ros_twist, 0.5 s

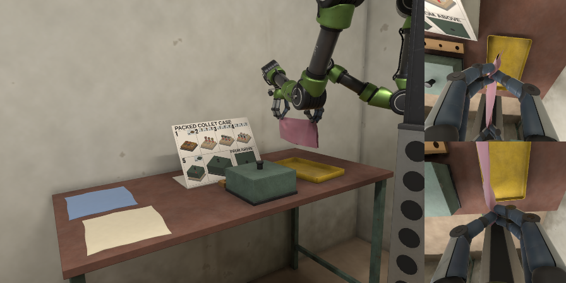R 363 -10 273, -1 -3 -100, -1 -100 3, 0, tips 0 -5 142, 12 6 145, -12 7 145. L 558 -11 272, 0 3 -100, -1 -100 -3, 0, tips 0 3 141, 12 -9 144, -12 -7 144. Base. Camera -539 1105 474, 82 -53 -20, -55 -84 -4

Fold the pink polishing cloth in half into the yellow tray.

right_twist: {linear: {x: -0.006, y: 0.033, z: -0.115}, angular: {x: 0.00, y: 0.00, z: 0.00}}
right_gripper: {position: 0.000}
right_thumb: {thumb_x: 0.000, thumb_y: 0.000, thumb_z: 0.000}
right_index: {index_x: 0.000, index_y: 0.000, index_z: 0.000}
right_middle: {middle_x: 0.000, middle_y: 0.000, middle_z: 0.000}
left_twist: {linear: {x: -0.006, y: 0.032, z: -0.116}, angular: {x: 0.00, y: 0.00, z: 0.00}}
left_gripper: {position: 0.000}
left_thumb: {thumb_x: 0.000, thumb_y: 0.000, thumb_z: 0.000}
left_index: {index_x: 0.000, index_y: 0.000, index_z: 0.000}
left_middle: {middle_x: 0.000, middle_y: 0.000, middle_z: 0.000}
cmd_vel: {linear: {x: 0.000, y: 0.000}, angular: {z: 0.000}}
